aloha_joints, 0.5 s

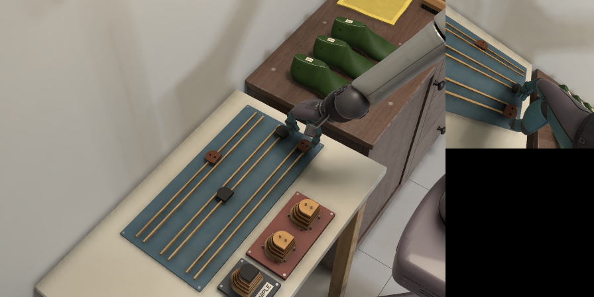R joints 62 67 49 116 37 -34 -79, 511 -124 46, 2 0 -100, 99 -16 2, 48, tips 15 15 124, 24 79 125, 6 78 125, -10 40 66, -21 40 59. Torso joints 756. Base. Camera 29 710 1211, 42 -46 -78, -79 -61 -6
[1.081, 1.171, 0.852, 2.026, 0.638, -0.596, -1.386, 0.50, 0.015, 0.015, 0.124, 0.024, 0.079, 0.125, 0.006, 0.078, 0.125, -0.010, 0.040, 0.066, -0.021, 0.040, 0.059, 0.756, 0.000, 0.000, 0.000]

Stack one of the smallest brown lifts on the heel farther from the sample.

[1.074, 1.256, 0.826, 1.995, 0.555, -0.623, -1.361, 0.50, 0.015, 0.014, 0.124, 0.024, 0.079, 0.125, 0.006, 0.078, 0.125, -0.010, 0.040, 0.066, -0.021, 0.040, 0.059, 0.757, 0.000, 0.000, 0.000]
